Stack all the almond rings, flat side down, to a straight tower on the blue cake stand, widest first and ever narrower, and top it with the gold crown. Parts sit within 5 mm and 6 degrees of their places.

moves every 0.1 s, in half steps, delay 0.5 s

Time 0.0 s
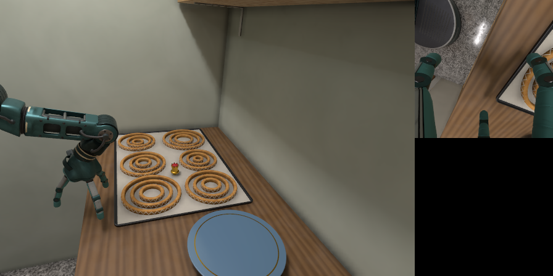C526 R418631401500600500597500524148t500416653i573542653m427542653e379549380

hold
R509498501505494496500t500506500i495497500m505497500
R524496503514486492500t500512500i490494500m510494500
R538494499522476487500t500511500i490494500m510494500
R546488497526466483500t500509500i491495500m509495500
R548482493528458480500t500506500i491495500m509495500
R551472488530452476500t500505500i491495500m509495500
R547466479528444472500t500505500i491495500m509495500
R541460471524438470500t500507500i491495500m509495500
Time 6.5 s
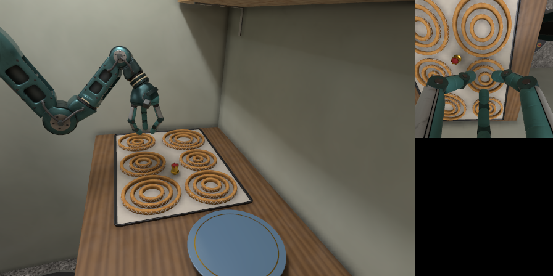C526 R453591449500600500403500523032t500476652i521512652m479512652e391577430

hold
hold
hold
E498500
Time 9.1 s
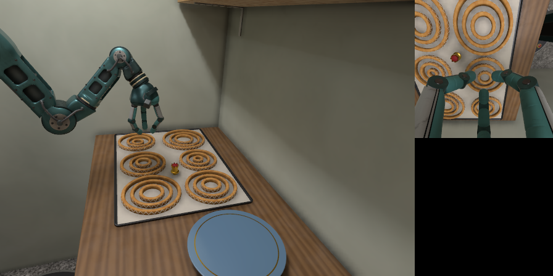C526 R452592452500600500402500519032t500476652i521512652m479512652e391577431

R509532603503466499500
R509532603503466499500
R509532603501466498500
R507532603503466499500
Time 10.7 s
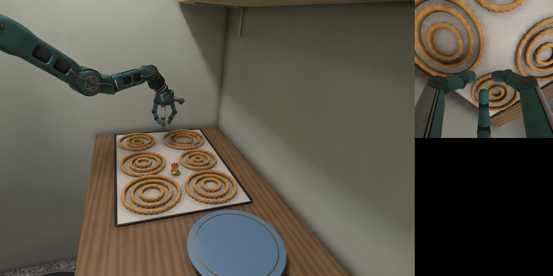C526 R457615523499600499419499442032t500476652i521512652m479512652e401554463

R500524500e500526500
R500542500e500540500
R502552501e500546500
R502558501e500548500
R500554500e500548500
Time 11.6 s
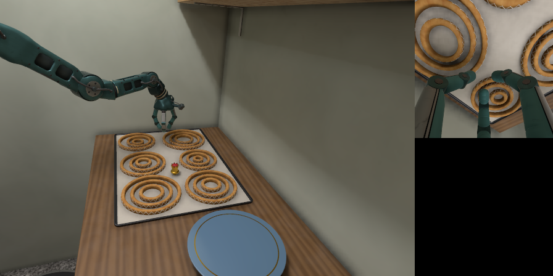C526 R457622523500600500419500442032t500476652i521512652m479512652e401561463

hold
R500498500
hold
hold
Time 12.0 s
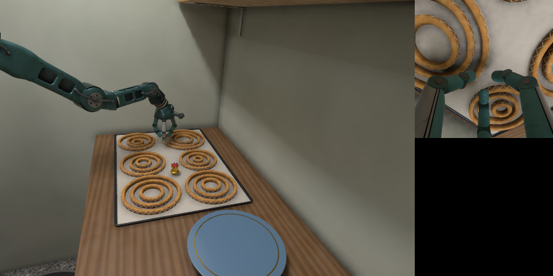C526 R458634523500600500419500442032t500476652i521512652m479512652e401574463

R500502500
R500506500500498500500
R499508502
R499510502
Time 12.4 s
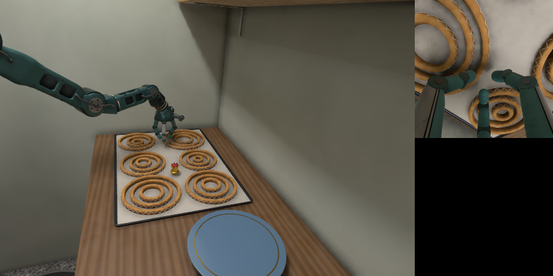C526 R458634523500600500419500442032t500476652i521512652m479512652e401574463

R499510502501500498500
R499512502
R499512502
R499512502
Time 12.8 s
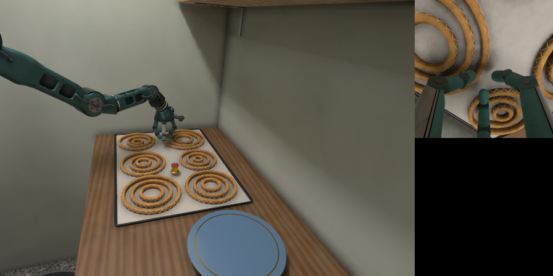C526 R458635523499600500419499441032t500476652i521512652m479512652e401574463

R500512500
R500512500
R500510500
R500510500
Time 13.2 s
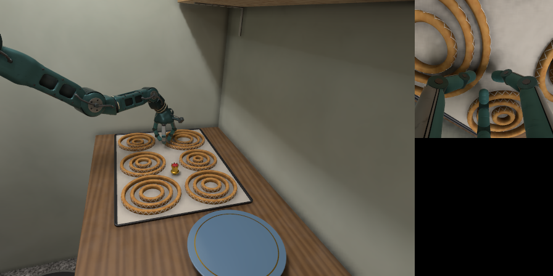C526 R457638524500600500419500441032t500476652i521512652m479512652e400574463

R500510500
R500512500
R500512500
R500500500
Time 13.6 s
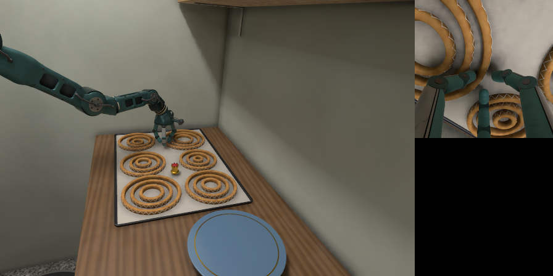C526 R457640524500600500419500441032t500476652i521512652m479512652e401574464

hold
hold
hold
hold
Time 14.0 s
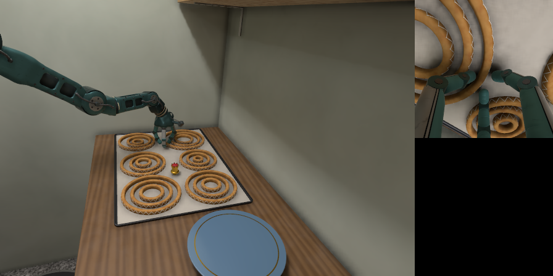C526 R457642524500600500419500441032t500475652i521512652m480512652e401573464

hold
hold
Rt500505500i496498500m504498500
hold
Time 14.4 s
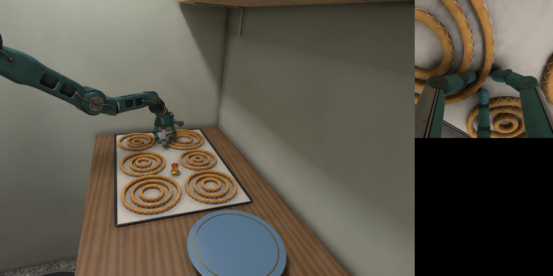C526 R457642524500600500419500441032t500475652i521512652m479512652e401573464

Rt500505500i496497500m504497500
Rt500498500i496497500m504497500
Rt500497500i496497500m504497500
Ri495497500m505497500
Ri495497500m505497500
Ri495497500m505497500
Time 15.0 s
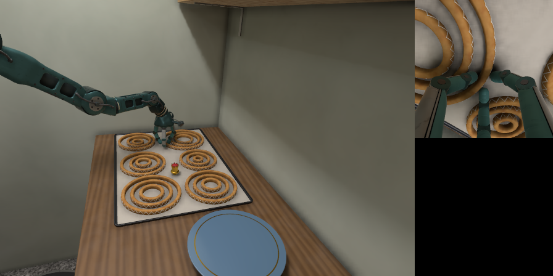C526 R457642524500600500419500441024t500480653i517510652m483510652e401573464

Ri495497500m505497500
Ri499500500m505497500
Rt500509496i491495494m509495494
Rt500522489i476486482m523487482
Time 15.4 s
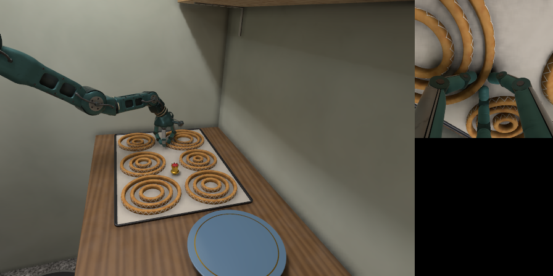C526 R457642524500600500419500441019t500477653i513507653m487507653e401573464

Rt500532481i466480468m533481468
Rt500534480i467481469m532481469
Rt500533480i467481467m532481468
hold
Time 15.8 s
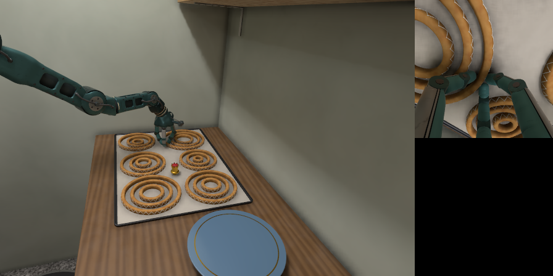C526 R457642524500600500419500441013t500477653i509505652m492505653e401573464

hold
R501480498t500532481
R505460493
R516446476500506500500
R530446454500512500500
R547452429500516500500
R556462413500520500500
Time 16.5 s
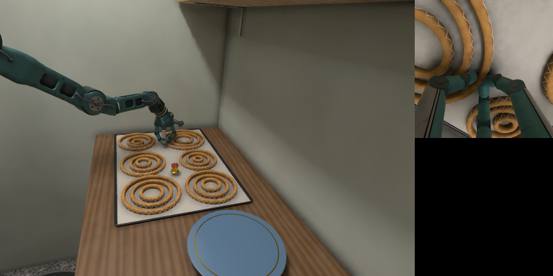C526 R457642524500600500419500441007t500478652i506503650m495503650e401574464

R559474401500522500500
R553478399501524498500
R546486394500524500500
R540488393498524499500
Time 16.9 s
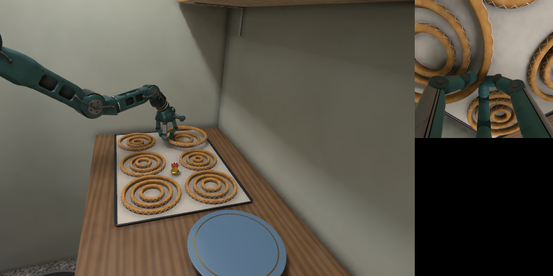C526 R462631518500600500416500445006t500478652i506503650m495503650e402577459

R537492390498522499500
R535494391501522498500
R533496388500524500500
R532496388498524499500
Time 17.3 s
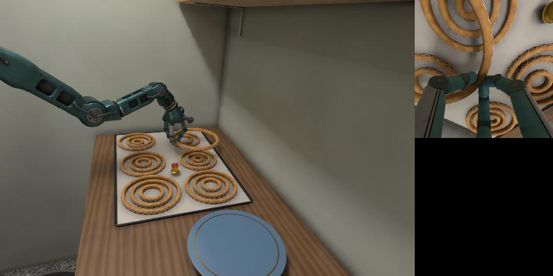C526 R473626497500600500409500460006t500478652i506503650m495503650e406581449

R529498389498524499500
R527500388500524500500
R527500388500524500500
R528500386499522497500
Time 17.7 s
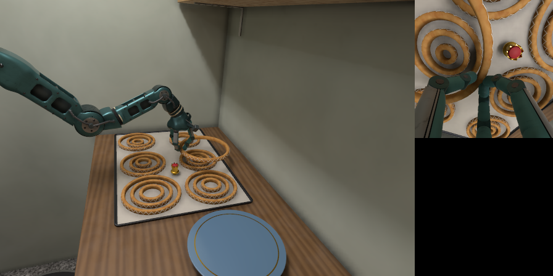C526 R481624474500600501403500475006t500478652i506503650m495503650e408584438

R527500388499522497500
R525502387498524499500
R527502388498524499500
R527502388498524499500
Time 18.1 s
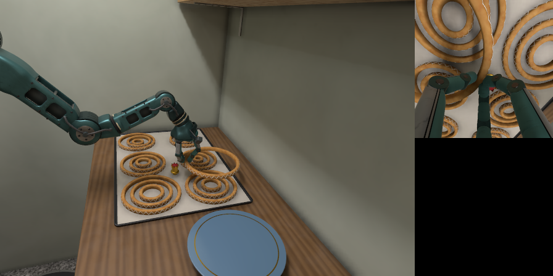C526 R487624451499600500400499493006t500478652i506503650m495503650e410586428

R525500387501524498500
R525500387501522498500
R525502389498522499500
R526500392498522499500
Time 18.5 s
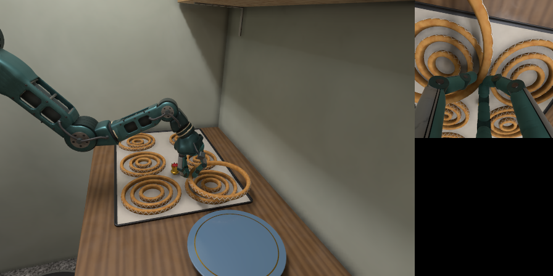C526 R492625430500600500400500507006t500478652i506503650m495503650e412586421

R522502405498520499500
R518506421499516497500
R511512448499512497500
R506516470
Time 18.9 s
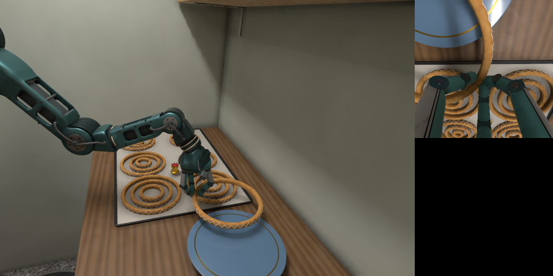C526 R498625404500600501403499526006t500478652i506503650m495503650e417581409

R502512490
R501504498
hold
hold
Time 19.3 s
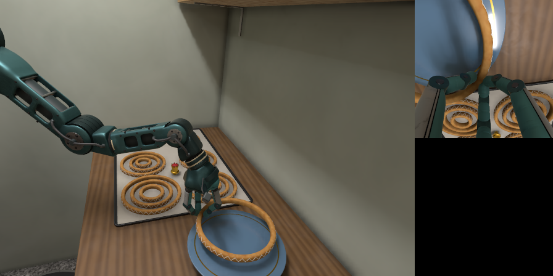C526 R502626385500600500408500538006t500478652i506503650m495503650e422576402

R500506500
R500516500
R499520502
R499520502
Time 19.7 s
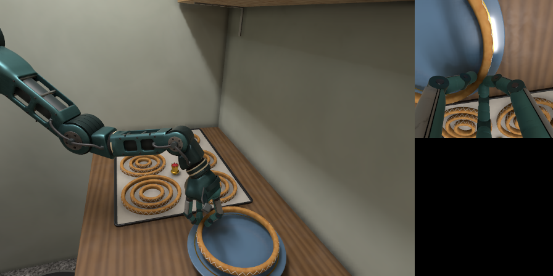C526 R503629383500600500408500540006t500478652i506503650m495503650e422576401

R500516500
R498512499
R498506499
hold
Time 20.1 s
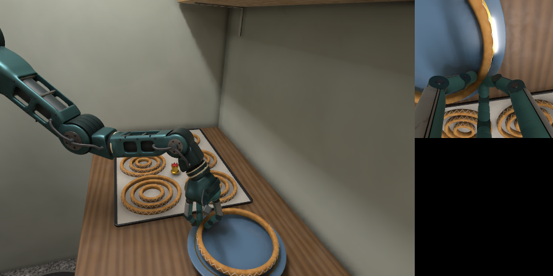C526 R503631383500600500408500540006t500478652i506503650m495503650e422576401

hold
hold
Rt500518492i481489486m518490486
Rt500501500i499500500m501500500
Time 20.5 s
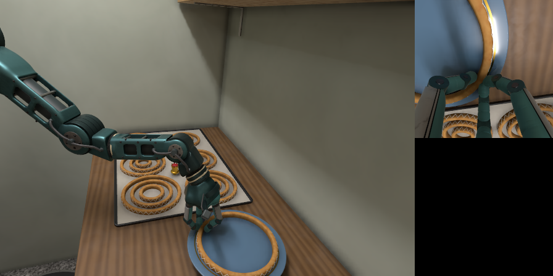C526 R503634383500600500408500540006t500478652i506503650m495503650e421576401

Rt500499500i501500500m499500500
R500500500t500498500i501501500m499501500
Rt500499499i501501499m499501499
Rt500498499i502501499m498501499
Rt500495500i509505501m491505501
Rt500495501i511506502m488507502
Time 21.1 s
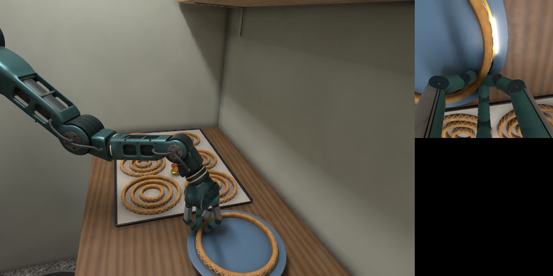C526 R503634383500600500408500540011t500476652i508504651m494504651e421576401

Rt500497501i510506502m489506502
Rt500501500m493504501
R499490502t500503500m496502501
R499470502500502500500t500504500i502501500
R486458512t500504500
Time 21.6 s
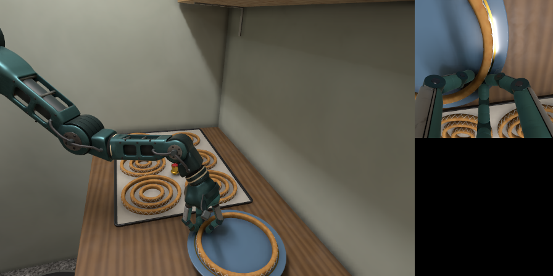C526 R503634383500600500408500540020t500472652i512507651m489506650e421576401

R466456529500504500500
R442468552500506500500
R427482567500510500500
R417498576499508502500
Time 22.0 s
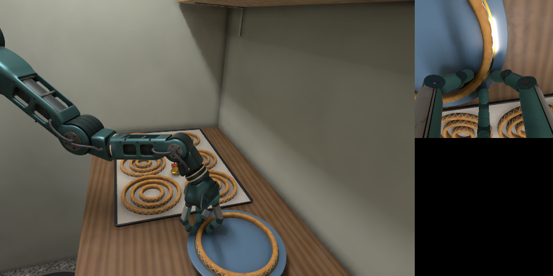C526 R503632383500600500408500540033t500473652i520512652m480512652e421576401

R414504577501506503500
R412508576501504503500
R412510576501504503500
R414510577
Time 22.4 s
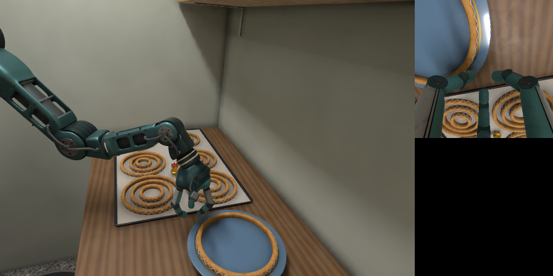C526 R494625390501600500410501543032t500475652i521512652m479512653e416582405

R413512579
R416514578
R414514577
R416514576
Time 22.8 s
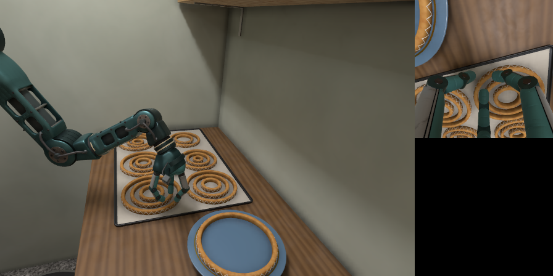C526 R475626407501600500412501547032t500475652i521512652m479512653e398595414

R416514576
R424514568
R432514558
R452518543
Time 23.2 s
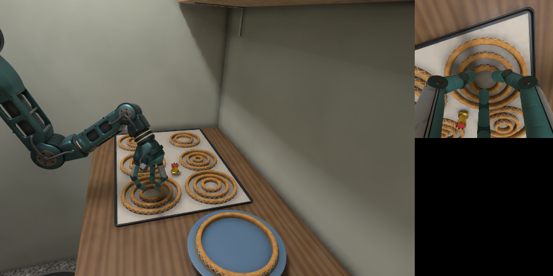C526 R457628424501600500412501548032t500475652i521512652m479512653e384601419

R471522527
R486520512500502500500
R496510505
hold
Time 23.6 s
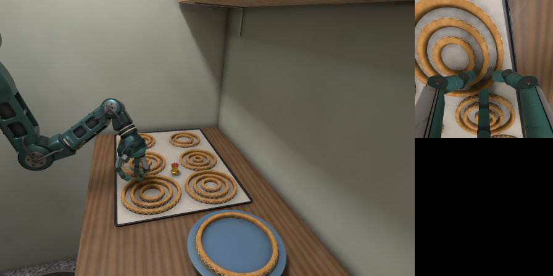C526 R442631436501600500412501548032t500475652i521512652m479512653e375604420

hold
hold
R500512500
R500522500
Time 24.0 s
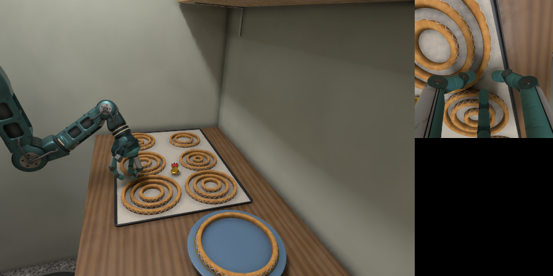C526 R437634441501600499413501549032t500475652i521512652m479512653e369605420

R498528499501500503500
R498528499
R500522500
R500516500
R500508500
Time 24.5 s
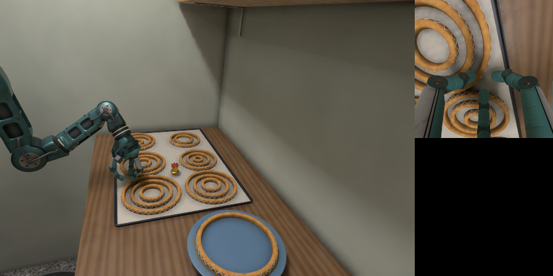C526 R437636441501600500413501548032t500475652i521512652m479512653e369605420

hold
hold
hold
Ri496498500m504497500
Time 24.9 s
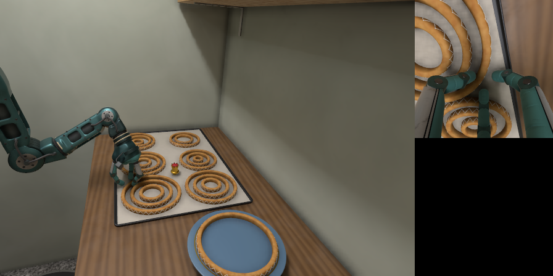C526 R437641441500600500413500549032t500475652i521512652m479512653e368605419

hold
Ri496498500m505497500
Ri496498500m505497500
Ri496498500m505497500
Ri496498500m505497500
Ri496498500m505497500
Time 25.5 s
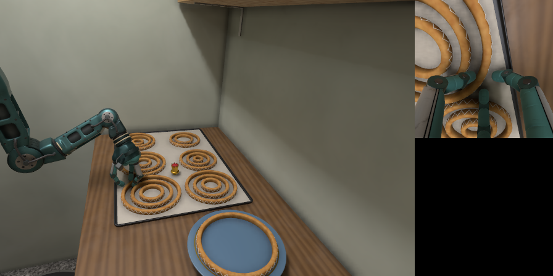C526 R436642441500600500413500549030t500475652i520511652m481511653e367605418

Ri496498500m505497500
Ri496498500m505497500
Ri496497500m505497500
Ri496497500m505497500
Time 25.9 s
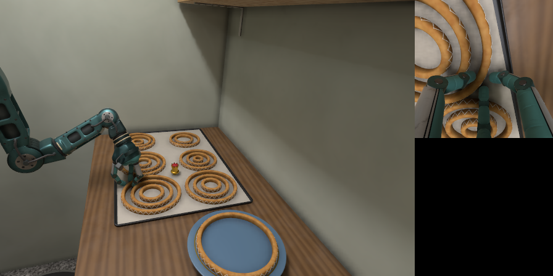C526 R436642441500600500413500549022t500475652i515509652m487508653e367605418

Ri495497500m501500499
Ri495497500
Rt500506498i493496496m509495495
Rt500519492i479488484m524486483
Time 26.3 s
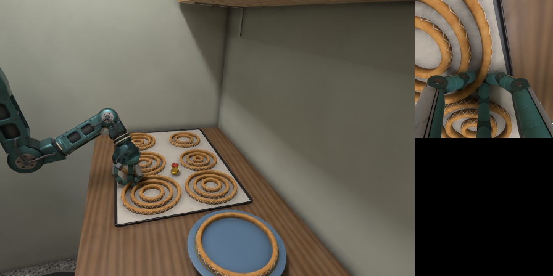C526 R436642441500600500413500549015t500475652i511506653m492505653e367605418

R502502501t500530484i467481468m536479468
Rt500531481i464479462m538478461
Rt500531481
Ri465480464
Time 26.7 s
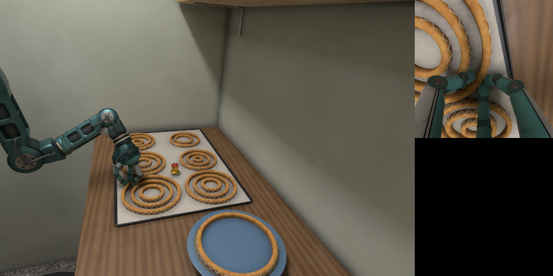C526 R436641441500600500413500549011t500475653i507504653m493504653e367605418

Rt500530482
hold
R500490500
R500470500
R514454488
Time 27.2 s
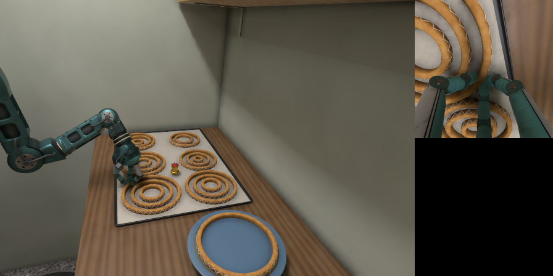C526 R437642441500600500413500549005t500479651i506503652m496503652e367605418

R535446473
R558450455500504500500
R574460438
R585468427498506499500
R587472426499506497500
R589474427
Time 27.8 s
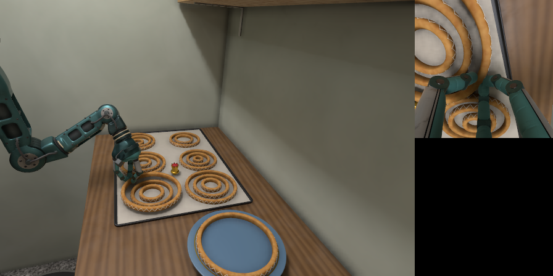C526 R437637441499600500413499549005t500479651i505503651m495503652e369605419

R587476426499502497500
R587480426
R587484426
R589490427
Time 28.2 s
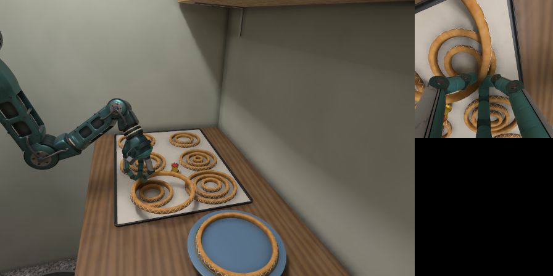C526 R451628429499600500414499551005t500479651i506503651m496503652e382602420

R589494427499498497500
R589498427499496497500
R586500428499494497500
R580502432499494497500
